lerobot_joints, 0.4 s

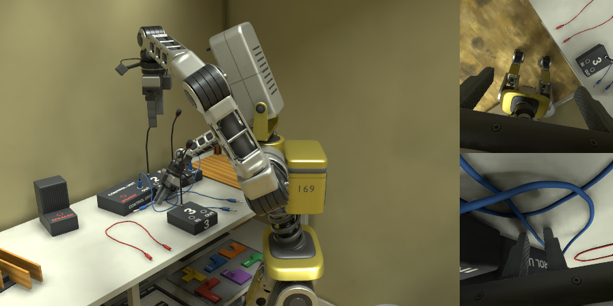R joints 46 81 -79 78 -52 33 -63, 443 -483 817, 49 30 -82, -53 85 0, 20. L joints 154 9 -112 74 -28 102 -121, 341 18 1321, 0 0 -100, 0 -100 0, 110. Torso joints 436. Base. Camera 121 1265 1688, 2 -93 -35, -100 -2 0
{"right_j1.pos": 46.1, "right_j2.pos": 80.6, "right_j3.pos": -79.0, "right_j4.pos": 78.0, "right_j5.pos": -52.4, "right_j6.pos": 32.7, "right_j7.pos": -62.8, "right_grip.pos": 19, "left_j1.pos": 153.8, "left_j2.pos": 9.0, "left_j3.pos": -112.4, "left_j4.pos": 74.0, "left_j5.pos": -28.2, "left_j6.pos": 102.0, "left_j7.pos": -121.5, "left_grip.pos": 100, "t1.pos": 436.4, "forward.pos": 0.0, "left.pos": 0.0, "turn_left.pos": 0.0}

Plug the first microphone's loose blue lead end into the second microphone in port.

{"right_j1.pos": 45.8, "right_j2.pos": 80.7, "right_j3.pos": -78.9, "right_j4.pos": 78.2, "right_j5.pos": -52.4, "right_j6.pos": 32.5, "right_j7.pos": -62.9, "right_grip.pos": 0, "left_j1.pos": 153.8, "left_j2.pos": 9.0, "left_j3.pos": -112.4, "left_j4.pos": 74.0, "left_j5.pos": -28.2, "left_j6.pos": 102.0, "left_j7.pos": -121.5, "left_grip.pos": 100, "t1.pos": 436.4, "forward.pos": 0.0, "left.pos": 0.0, "turn_left.pos": 0.0}
